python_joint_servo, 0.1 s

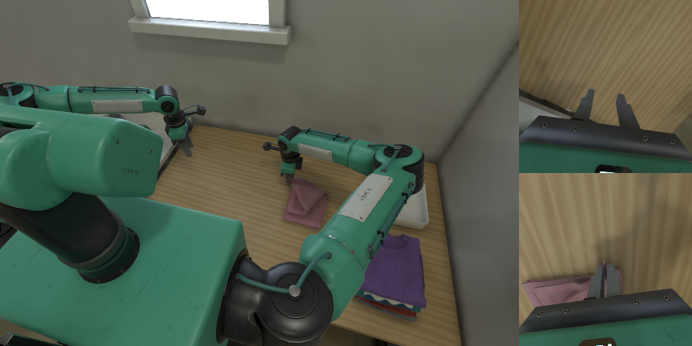R joints 84 28 -109 85 86 -67 -33, 628 -138 33, 0 0 -100, 100 3 0, 6. L joints 100 48 -110 106 97 -72 -15, 564 224 174, -1 -10 -99, -94 -33 5, 38. Torso joints 630. Base. Camera -28 -255 871, 60 22 -77, 28 -96 -5
right.servo_j([1.467, 0.487, -1.908, 1.485, 1.503, -1.175, -0.577])
right.gripper.move(0.006)
left.servo_j([1.741, 0.838, -1.917, 1.856, 1.686, -1.249, -0.255])
left.gripper.move(0.038)
torso.move(0.630)
base.move(0.000, 0.000, 0.000)

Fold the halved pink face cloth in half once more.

right.servo_j([1.474, 0.496, -1.906, 1.509, 1.502, -1.181, -0.589])
right.gripper.move(0.007)
